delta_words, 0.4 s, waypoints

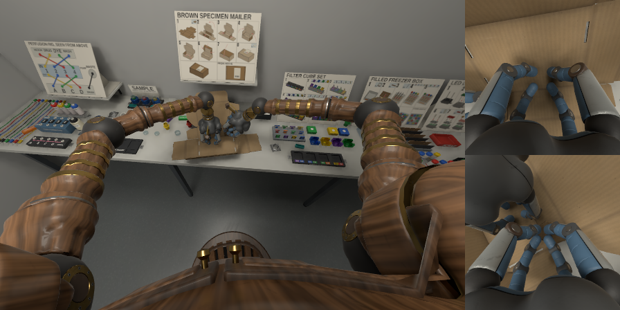R -27 701 665, -56 80 22, 78 42 46, 14, tips 0 -17 179, 17 0 179, 0 17 178, -17 0 179. L -126 743 621, 1 100 -3, -71 -1 -71, 35, tips 0 26 179, 27 0 179, 0 -28 178, -26 0 178. Base. Head -8 56. Camera 763, 0 83 56, 100 0 0

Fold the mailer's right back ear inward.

R right 3 near 1 tipaway 0 open 3t500498500i502500500m500502501r498500500 L left 2 down 14 near 4 tipnear 1 open 4t500503501i501500500m500499503r493499504 B500500500
